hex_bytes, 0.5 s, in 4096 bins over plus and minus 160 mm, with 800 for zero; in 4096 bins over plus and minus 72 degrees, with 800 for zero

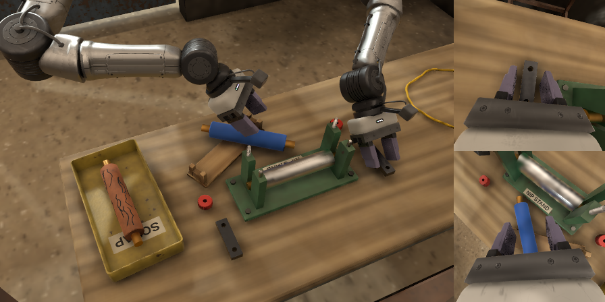R 58 622 586, 64 75 -19, -31 3 -95, 56. L 351 703 541, 29 66 -70, -92 0 -38, 44. Base. Camera 738, 0 78 62, 100 0 0

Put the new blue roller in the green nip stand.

86A72E88383A8067C367C800800800800800800891800800800
